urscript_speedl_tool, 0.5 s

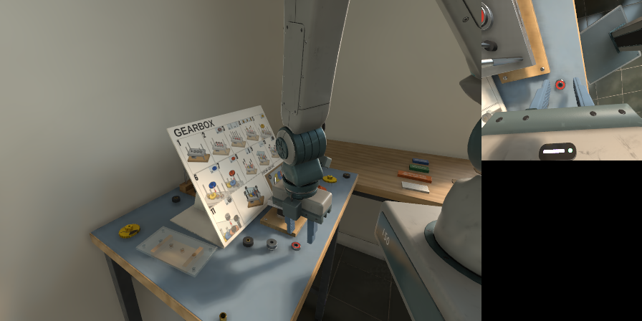R 131 340 410, 12 98 13, 74 0 -67, 40. Base. Camera 1231, -1 37 93, 100 1 0

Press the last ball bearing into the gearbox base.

speedl(in_tool([-0.019, -0.007, 0.041, 0.00, 0.00, 0.00]), a=5)
rq_move(163)
set_base([0.000, 0.000, 0.000])
